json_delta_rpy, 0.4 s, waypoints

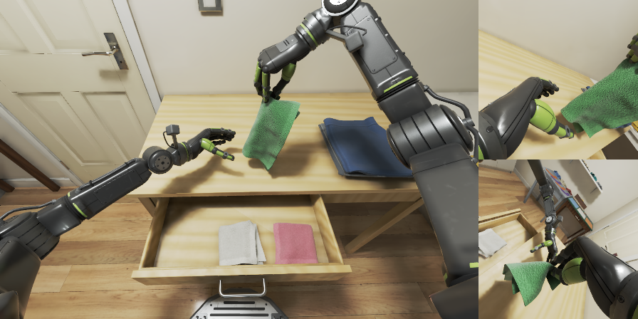R 552 -73 1075, 8 13 -99, -25 96 11, 2, tips 15 35 125, 22 53 126, 1 51 127, -13 47 122, -28 49 109. L 550 28 903, 0 -95 -32, -100 0 0, 90, tips 15 6 124, 21 -99 126, 4 -99 125, -12 -100 122, -27 -98 106. Base. Head 0 49. Camera 102 1 1346, 66 0 -75, 0 -100 0

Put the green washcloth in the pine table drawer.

{"right": {"position": {"x": 0.0, "y": -0.4, "z": -0.4}, "grip": 0.00, "thumb": {"thumb_x": 4.9, "thumb_y": 39.2, "thumb_z": -19.3}, "index": {"index_x": -3.1, "index_y": -23.1, "index_z": -11.2}, "middle": {"middle_x": 3.9, "middle_y": -12.8, "middle_z": -6.6}, "ring": {"ring_x": 0.0, "ring_y": -0.2, "ring_z": -0.1}, "little": {"little_x": -0.1, "little_y": 0.3, "little_z": 0.0}}, "left": {"position": {"x": 13.2, "y": -27.5, "z": -10.0}, "rotation": {"roll": -1.0, "pitch": 4.2, "yaw": -13.1}, "thumb": {"thumb_x": 0.1, "thumb_y": -0.1, "thumb_z": 0.0}, "middle": {"middle_x": 0.1, "middle_y": 0.3, "middle_z": 0.8}, "ring": {"ring_x": 0.1, "ring_y": 0.9, "ring_z": -0.7}, "little": {"little_x": -0.1, "little_y": -1.1, "little_z": -0.5}}, "base": {"forward": 0.0, "left": -0.1, "turn_left": 0.0}, "head": {"pan": -0.1, "tilt": 0.0}}
